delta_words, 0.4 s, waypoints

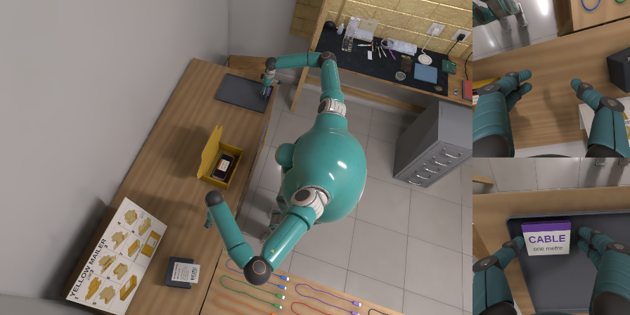R 239 1488 1261, -2 100 1, -32 0 -95, 85, tips 0 -52 145, 12 50 147, -12 51 147. L -40 1340 405, 0 100 0, -58 0 -81, 62, tips 0 40 145, 12 -39 147, -12 -39 147. Base. Camera 1510, 3 88 47, 100 -4 0

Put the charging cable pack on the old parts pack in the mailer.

R right 1 away 4 close 24t500512500i500488500m500488500 L right 0 open 1i500500500m500500500 B500500500
